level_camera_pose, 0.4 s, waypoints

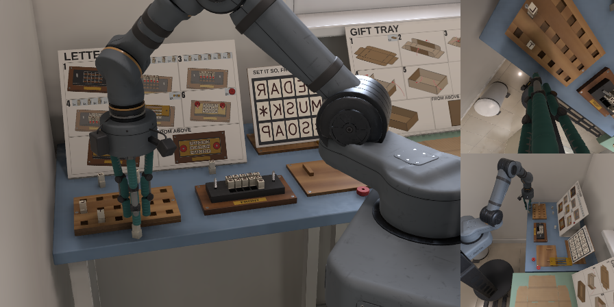R -190 602 1025, 0 100 0, -13 0 99, 26. Base. Camera 658, -1 43 91, 100 2 0
R453650506500600500487500599026 B500500500

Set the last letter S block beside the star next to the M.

R452655506499600500486500599026
